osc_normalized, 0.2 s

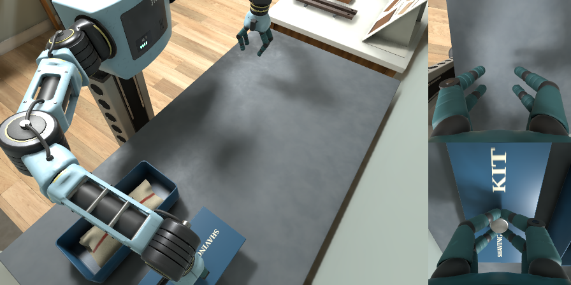R 515 -518 88, 1 0 -100, -98 21 -1, 0, tips 20 -4 128, 19 8 129, -19 10 129, -19 -10 130. L 385 226 131, 0 0 -100, 100 -3 0, 47, tips 18 32 131, 19 -31 131, -19 -32 131, -19 32 131. Base. Camera 603 -568 718, -23 51 -83, 90 43 1

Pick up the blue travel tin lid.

[-0.164, 0.038, 0.123, -0.005, 0.009, 0.001, 1.00, 0.000, 0.000, -0.006, 0.000, 0.000, -0.006, 0.000, 0.000, 0.000, 0.000, 0.000, -0.006, 0.000, 0.000, 0.000, 0.000, 0.000, 0.000, 0.15, 0.000, 0.000, 0.000, 0.000, 0.000, 0.000, 0.000, 0.000, 0.000, 0.000, 0.000, 0.000, 0.000, 0.000, 0.000]
